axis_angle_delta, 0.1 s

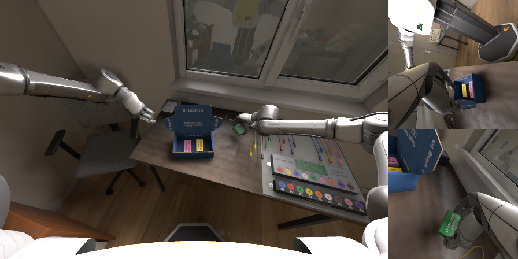R 689 -284 70, 0 0 -100, 86 51 0, 42, tips 12 12 134, 16 93 136, 7 48 69, -11 45 62. L 618 215 240, 32 -46 -83, 81 58 0, 20, tips 14 -25 134, 17 -76 135, 7 -47 80, -11 -43 72. Base. Head 0 49. Camera 135 0 706, 66 0 -75, 0 -100 0

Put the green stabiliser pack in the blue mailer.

right position: -2.7 0.5 3.0; rotation: 0.00 0.01 1.00 5.0; gripper: 2.7; thumb: 0.0 1.1 0.0; index: 0.1 -1.1 -0.1; middle: 0.0 0.1 -0.1; ring: 0.0 0.1 -0.1
left position: 0.0 0.0 0.0; rotation: 0.75 -0.55 0.37 0.1; gripper: 2.0; thumb: 0.0 0.0 0.0; index: 0.0 0.0 0.0; middle: 0.0 -0.1 0.0; ring: 0.0 0.0 0.0
base: 0.0 0.0 0.0
head: 0.1 0.0
